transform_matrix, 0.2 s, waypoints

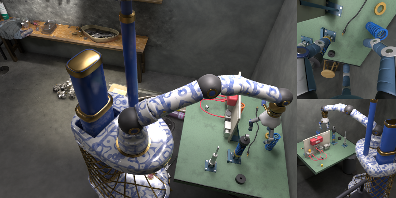R 516 415 850, 2 -5 -100, 98 18 1, 85, tips 0 -53 147, 43 25 147, -42 24 147. Base. Camera 485 -452 1923, -38 51 -77, 80 60 0
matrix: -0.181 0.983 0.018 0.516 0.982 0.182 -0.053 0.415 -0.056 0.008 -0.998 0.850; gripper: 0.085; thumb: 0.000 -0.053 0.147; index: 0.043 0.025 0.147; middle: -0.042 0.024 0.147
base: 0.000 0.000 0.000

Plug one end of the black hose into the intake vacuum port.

matrix: -0.224 0.974 0.020 0.517 0.973 0.225 -0.053 0.420 -0.056 0.008 -0.998 0.831; gripper: 0.067; thumb: 0.000 -0.046 0.147; index: 0.033 0.019 0.140; middle: -0.031 0.018 0.139
